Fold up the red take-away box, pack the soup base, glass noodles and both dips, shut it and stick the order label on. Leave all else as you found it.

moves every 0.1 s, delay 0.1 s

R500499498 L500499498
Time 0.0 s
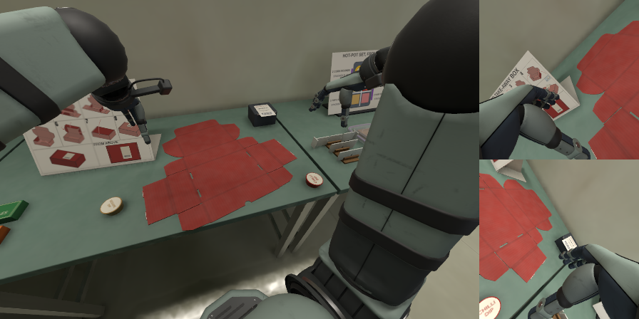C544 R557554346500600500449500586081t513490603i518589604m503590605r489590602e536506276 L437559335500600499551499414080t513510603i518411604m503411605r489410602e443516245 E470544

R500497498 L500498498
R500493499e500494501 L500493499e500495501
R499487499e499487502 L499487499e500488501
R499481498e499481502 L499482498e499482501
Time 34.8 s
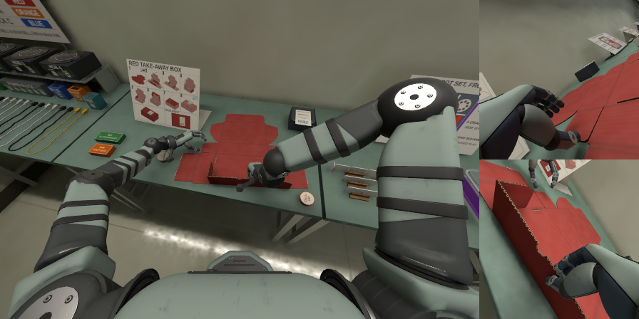C555 R510639322494600493483506598000t515533604i518542604m504540603r490537601e563540298 L454643374565575514444560443044t513489604i518433605m504432605r490432602e404592292 E500554

Ri498481489m500492495e499507503 L541477500502501512500
L546489501502501514500
L548500501502502515500
L545513500501503514500
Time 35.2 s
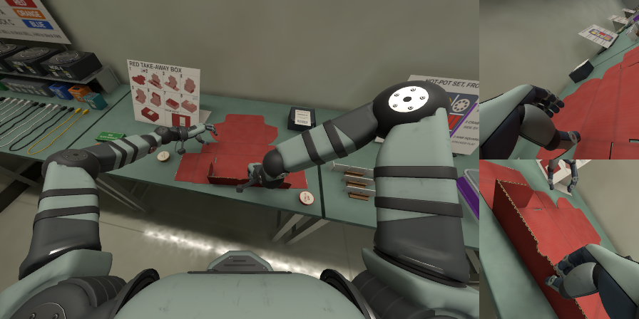C555 R509639323494600494483504598000t516532604i518542603m505541603r490537600e563541300 L468635375552584516434551445044t513489604i518433605m504432605r490432602e406575297 E500554

R501507498m499490495r500499500 L538522500500503514500
L528527500500503512500
Ri499482490m499492496r501498499 L518525500500502510500
L509517500500501506500
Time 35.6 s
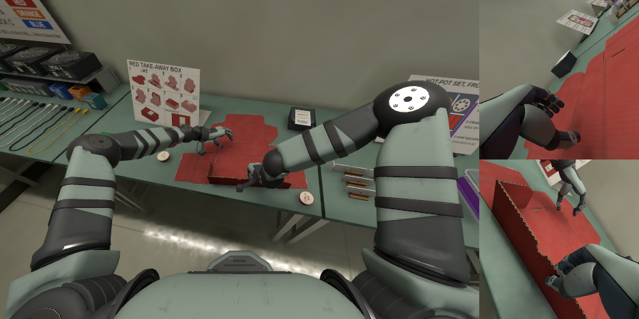C555 R509639323494600494483504598000t516532604i518542604m505540603r490537601e563541299 L483643375535593515422537449044t513489604i518433605m504432605r490432602e419572304 E500554

hold
hold
L500499499
hold
hold
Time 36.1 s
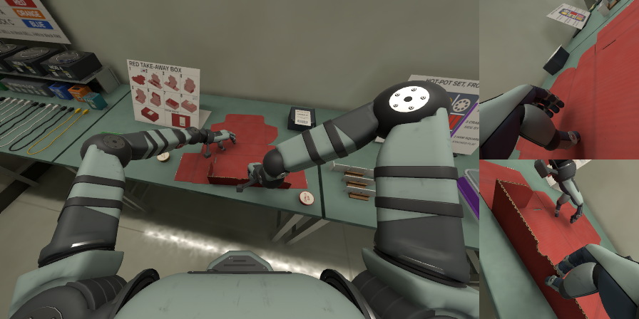C555 R509639323494600494483504598000t516532604i517542603m506541604r491537600e563541299 L486648374530594514420533450044t513489604i518433605m504432605r490432602e422573305 E500554

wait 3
L498497500500500499500
L489482500500499494500e483499493
L478468499500497488500
L466466499500496486500
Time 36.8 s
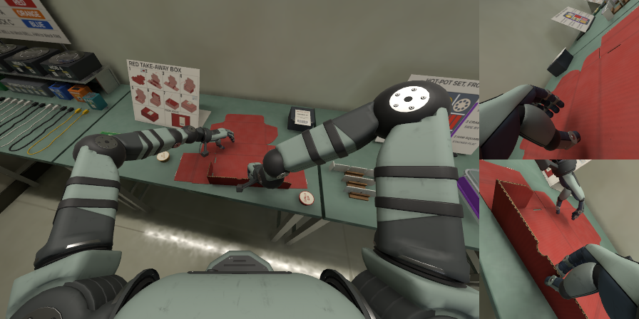C555 R509639323493600494483504598000t516532604i517542603m506541604r491537600e563541299 L483642375535592515423538449044t513489604i518433605m504432605r490432602e419573304 E500554

L459472499500497486500
L454480499499498487500
L452486496499499488500
L456492483502501492500
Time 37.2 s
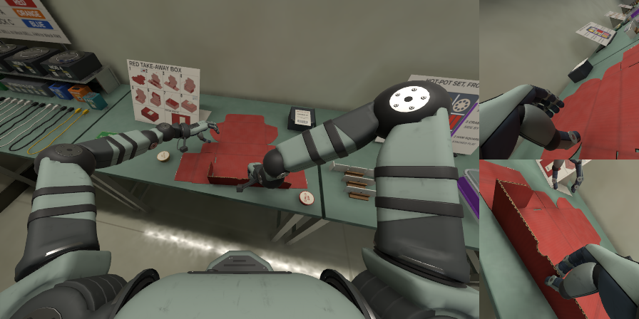C555 R509639323494600494483504598000t516532604i517542603m506541604r491537600e563541299 L466631374552584516434552445044t513489604i518433605m504432605r490432602e405573297 E500554

L459496470506502495500
L461498460509502497500
L462498458510502498500
L463499458510503498500
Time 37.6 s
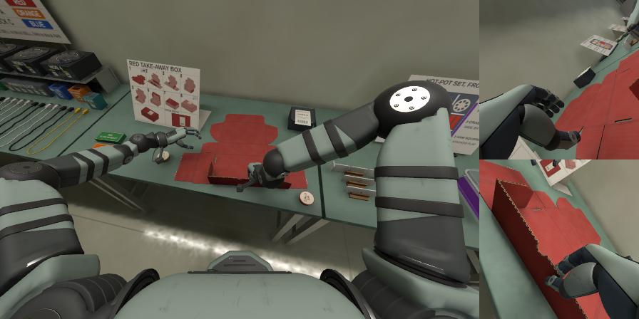C555 R509639323494600494483504598000t516532604i517542604m506541604r491537600e563541299 L448629361558578523437561452044t513489604i518433605m504432605r490432602e391573285 E500554

L464500458510503498500e472505461
L464504460509503498500
R501503498 L466509464508503499500
R501488498 L472523476505502499500
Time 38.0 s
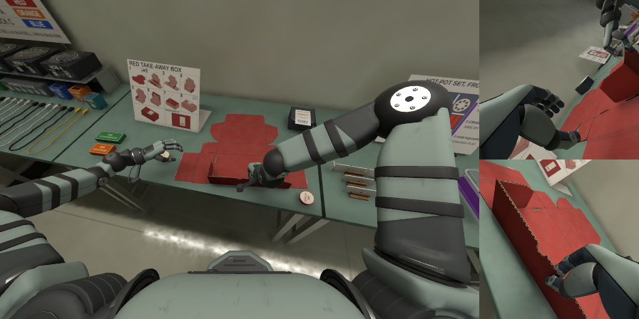C555 R509639323494600494483504598000t516532604i517542604m506541604r491537600e564541300 L433630345562572532438569464044t513489604i518433605m504432605r490432602e379574269 E500554

R501469498 L481532489
R501455499 L492523496500501500500
R501454498 L499508497
R501471497i499481489m498490494 L508499498
